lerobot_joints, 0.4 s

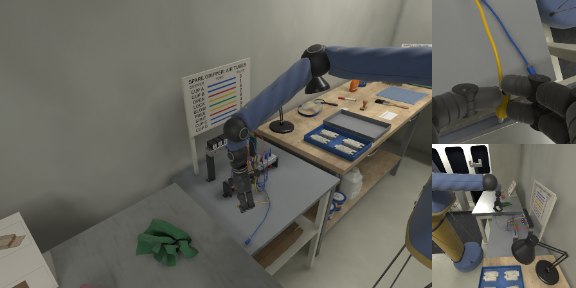R joints 87 4 -112 89 -70 2 24, 671 126 145, -9 -1 -100, -87 48 8, 0, tips 0 -13 159, 15 6 160, -15 13 160. Torso joints 947. Base. Camera 175 685 941, 63 -55 -54, -69 -72 -7
{"j1.pos": 86.9, "j2.pos": 4.4, "j3.pos": -111.5, "j4.pos": 89.1, "j5.pos": -69.9, "j6.pos": 2.3, "j7.pos": 23.7, "grip.pos": 0, "thumb_x.pos": 0.0, "thumb_y.pos": -13.2, "thumb_z.pos": 158.8, "index_x.pos": 15.2, "index_y.pos": 5.8, "index_z.pos": 160.0, "middle_x.pos": -15.2, "middle_y.pos": 13.0, "middle_z.pos": 160.4, "t1.pos": 947.3, "forward.pos": 0.0, "left.pos": 0.0, "turn_left.pos": 0.0}

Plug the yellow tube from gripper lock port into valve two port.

{"j1.pos": 93.8, "j2.pos": 6.5, "j3.pos": -110.1, "j4.pos": 87.8, "j5.pos": -76.3, "j6.pos": 8.0, "j7.pos": 44.2, "grip.pos": 0, "thumb_x.pos": 0.0, "thumb_y.pos": 0.9, "thumb_z.pos": 151.0, "index_x.pos": 15.2, "index_y.pos": -5.5, "index_z.pos": 153.8, "middle_x.pos": -15.2, "middle_y.pos": 0.3, "middle_z.pos": 154.1, "t1.pos": 945.7, "forward.pos": 0.0, "left.pos": 0.1, "turn_left.pos": 0.0}
